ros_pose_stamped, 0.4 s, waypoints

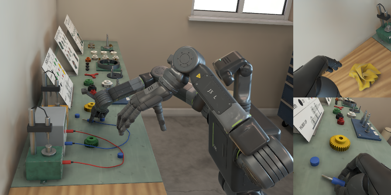R 579 -530 865, 38 -14 -91, -34 -94 0, 4, tips 15 32 124, 16 59 126, 6 43 74, -10 40 66, -22 39 60. L 450 245 1230, 0 0 -100, -100 0 0, 96, tips 15 12 123, 21 -106 124, 4 -106 125, -13 -107 122, -28 -104 102. Base. Camera 596 1061 1663, -17 -91 -38, -99 15 8
right_pose: {position: {x: 0.5793, y: -0.5295, z: 0.8651}, orientation: {x: 0.963, y: -0.170, z: 0.206, w: 0.036}}
right_gripper: {position: 0.0039}
right_thumb: {thumb_x: 0.0152, thumb_y: 0.0323, thumb_z: 0.1244}
right_index: {index_x: 0.0159, index_y: 0.0589, index_z: 0.1261}
right_middle: {middle_x: 0.0062, middle_y: 0.0435, middle_z: 0.0742}
right_ring: {ring_x: -0.0098, ring_y: 0.0404, ring_z: 0.0662}
right_little: {little_x: -0.0217, little_y: 0.0389, little_z: 0.0597}
left_pose: {position: {x: 0.4497, y: 0.2448, z: 1.2297}, orientation: {x: 0.707, y: -0.707, z: 0.000, w: 0.001}}
left_gripper: {position: 0.0960}
left_thumb: {thumb_x: 0.0151, thumb_y: 0.0120, thumb_z: 0.1231}
left_index: {index_x: 0.0211, index_y: -0.1056, index_z: 0.1242}
left_middle: {middle_x: 0.0040, middle_y: -0.1062, middle_z: 0.1253}
left_ring: {ring_x: -0.0125, ring_y: -0.1069, ring_z: 0.1215}
left_little: {little_x: -0.0281, little_y: -0.1044, little_z: 0.1022}
base: {forward: 0.0000, left: 0.0000, turn_left: 0.000}

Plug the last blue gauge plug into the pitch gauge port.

right_pose: {position: {x: 0.5793, y: -0.5299, z: 0.8704}, orientation: {x: 0.963, y: -0.169, z: 0.205, w: 0.036}}
right_gripper: {position: 0.0000}
right_thumb: {thumb_x: 0.0173, thumb_y: 0.0523, thumb_z: 0.1172}
right_index: {index_x: 0.0192, index_y: 0.0385, index_z: 0.1178}
right_middle: {middle_x: 0.0062, middle_y: 0.0435, middle_z: 0.0712}
right_ring: {ring_x: -0.0098, ring_y: 0.0404, ring_z: 0.0632}
right_little: {little_x: -0.0205, little_y: 0.0399, little_z: 0.0563}
left_pose: {position: {x: 0.4501, y: 0.2444, z: 1.2297}, orientation: {x: 0.707, y: -0.707, z: 0.000, w: 0.001}}
base: {forward: 0.0002, left: 0.0000, turn_left: 0.000}
